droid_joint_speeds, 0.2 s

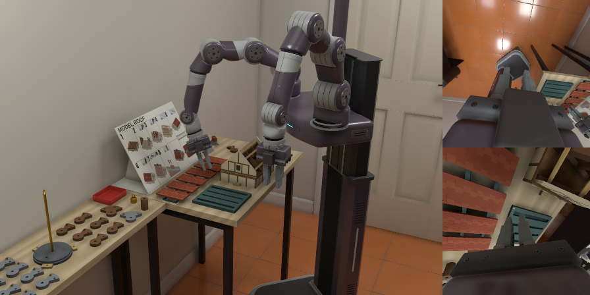R joints 7 60 16 90 20 32 -105, 396 -186 95, -27 22 -94, -94 15 31, 15. L joints 30 17 28 113 0 25 13, 332 346 259, -3 -2 -100, 68 -73 -1, 28. Torso joints 855. Base. Camera 916 1660 948, -28 -88 -37, -95 30 0

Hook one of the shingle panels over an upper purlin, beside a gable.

[-0.21, 0.08, 0.03, -0.22, -0.04, -0.10, -0.92, 0.84, 0.00, 0.00, 0.00, 0.00, 0.00, 0.00, 0.00, 0.70, 0.000, 0.000, 0.000, 0.00]
